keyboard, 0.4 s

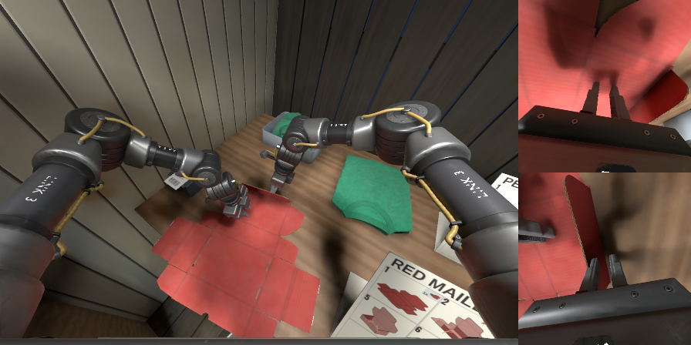R 61 601 469, -18 98 9, 38 -1 92, 20. L -50 645 392, 30 94 17, 24 -25 94, 20. Base. Head 0 48. Camera 665, 0 74 68, 100 0 0

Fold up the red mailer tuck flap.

R> d5 r4 w11 k2 l4 L> x1
